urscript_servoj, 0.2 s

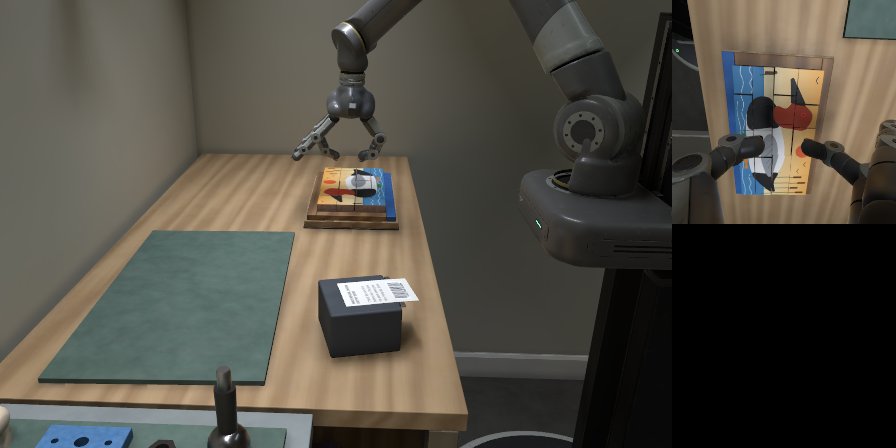R joints 42 30 2 97 -16 60 -57, 500 -366 135, 4 0 -100, 100 1 4, 43, tips 0 -35 158, 30 122 160, 0 31 160, -30 121 160. Torso joints 765. Base. Camera 457 1046 527, 5 -93 -37, -100 -5 0
servoj([0.7349, 0.5197, 0.0417, 1.6980, -0.2819, 1.0466, -0.9884])
rq_move(182)
set_thumb([0.000, -0.035, 0.158])
set_index([0.030, 0.122, 0.160])
set_middle([0.000, 0.031, 0.160])
set_ring([-0.030, 0.121, 0.160])
set_torso([0.765])
set_base([0.000, 0.000, 0.0000])

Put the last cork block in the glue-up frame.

servoj([0.7518, 0.5079, 0.0304, 1.5967, -0.3331, 1.2081, -1.0664])
rq_move(185)
set_thumb([0.000, -0.033, 0.158])
set_index([0.030, 0.125, 0.157])
set_ring([-0.030, 0.124, 0.158])
